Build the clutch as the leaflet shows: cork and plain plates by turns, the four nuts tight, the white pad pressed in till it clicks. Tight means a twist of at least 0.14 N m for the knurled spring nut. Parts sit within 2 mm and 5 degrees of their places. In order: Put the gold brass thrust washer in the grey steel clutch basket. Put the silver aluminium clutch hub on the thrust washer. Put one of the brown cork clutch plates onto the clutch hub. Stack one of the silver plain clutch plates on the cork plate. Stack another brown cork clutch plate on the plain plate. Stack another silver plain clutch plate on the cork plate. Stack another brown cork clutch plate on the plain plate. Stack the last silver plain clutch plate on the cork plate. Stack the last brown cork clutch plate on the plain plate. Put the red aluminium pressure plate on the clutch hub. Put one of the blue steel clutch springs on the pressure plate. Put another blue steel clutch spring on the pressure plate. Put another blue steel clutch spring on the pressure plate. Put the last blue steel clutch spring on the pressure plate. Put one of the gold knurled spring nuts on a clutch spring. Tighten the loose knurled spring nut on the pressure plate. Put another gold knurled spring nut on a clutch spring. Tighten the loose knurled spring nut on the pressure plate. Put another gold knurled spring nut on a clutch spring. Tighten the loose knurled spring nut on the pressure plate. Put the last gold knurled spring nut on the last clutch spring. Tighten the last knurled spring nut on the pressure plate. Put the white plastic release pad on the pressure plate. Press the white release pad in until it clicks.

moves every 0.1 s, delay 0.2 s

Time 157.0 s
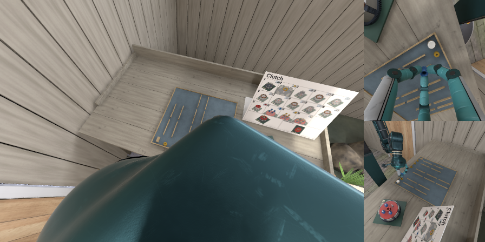C563 R550660298500600500402500480014t500485652i513508652m486508652e499642253 E447563

Ri495495497m505494497
Ri495495497m505494497
Ri494495497m505494497
Ri494495497m505494497
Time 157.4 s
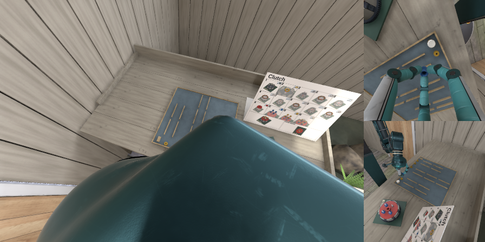C563 R550660298500600500402500480014t500485652i513508652m486508652e499642253 E447563

Ri495495497m505494497
Ri495495497m505494497
Ri495495497m505494497
Ri494494497m505494497
Ri495494497m505494497
Ri495494497m505494497
Ri495494496m505494497
Ri495494496m505494497
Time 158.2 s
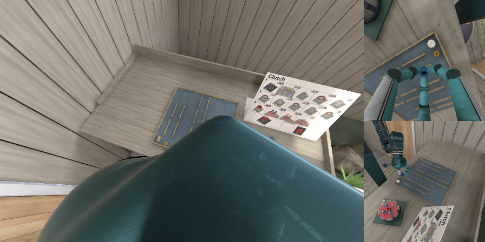C563 R550660298500600500402500480014t500485652i513508652m486508652e499642253 E447563

Ri495495497m505494497
Ri495495497m505494497
Ri495495497m505494497
Ri495495497m505494497
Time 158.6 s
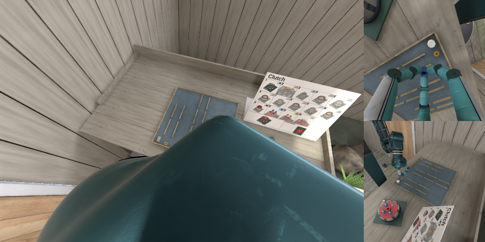C563 R550660298500600500402500480014t500485652i513508652m486508652e499642253 E447563

Ri495495497m505494497
Ri495495497m505494497
Rt500506497i495495497m505494497
Ri495495497m505494497
Ri495494497m505494497
Ri495494497m505494497
Ri495495497m505494497
Ri495494497m505494497
Ri495494497m505494497
Ri495494497m505494497
R507500500i495494497m505494497
R519500501i495494497m505494497
R534501502i495494497m505494497
